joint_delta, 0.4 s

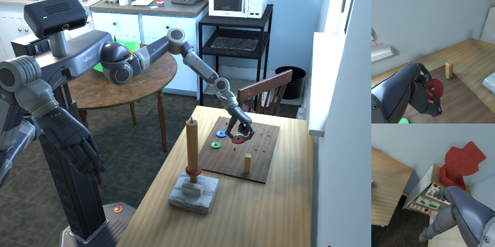R joints 53 100 -31 79 71 -115 18, 486 -339 428, 0 0 -100, 100 0 0, 96, tips 15 -12 123, 21 106 124, 4 106 125, -13 107 122, -28 104 102. L joints 64 99 -120 78 -25 21 160, 592 325 94, 11 -49 -87, -99 -6 -10, 32, tips 15 -14 111, 16 -78 110, 6 -45 63, -10 -43 57, -22 -41 51. Torso joints 541. Base. Camera 1034 -708 933, -46 69 -56, 84 54 -4

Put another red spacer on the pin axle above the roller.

R500499499500499501500500 L593378597555495440329485t500492499i501507498m500500501r500500500l500500500 B500500500
